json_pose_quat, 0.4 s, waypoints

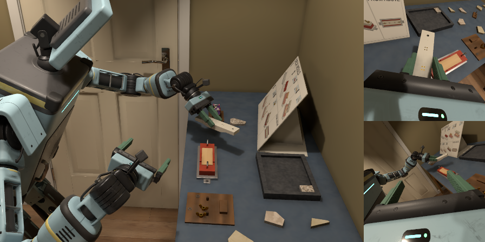R 455 -222 1088, 27 96 -7, 90 -28 -34, 110. L 647 207 963, 67 -47 -58, -58 -81 -1, 39. Base. Camera 613 -1084 1662, -7 88 -48, 100 8 0
{"right": {"position": [0.455, -0.222, 1.088], "rotation": [0.500, -0.650, -0.335, -0.464], "gripper": 0.110}, "left": {"position": [0.647, 0.207, 0.963], "rotation": [0.136, 0.845, -0.273, 0.438], "gripper": 0.039}, "base": [0.000, 0.000, 0.000]}

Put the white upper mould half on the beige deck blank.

{"left": {"position": [0.623, 0.165, 0.963], "rotation": [0.242, 0.755, -0.464, 0.394], "gripper": 0.034}}
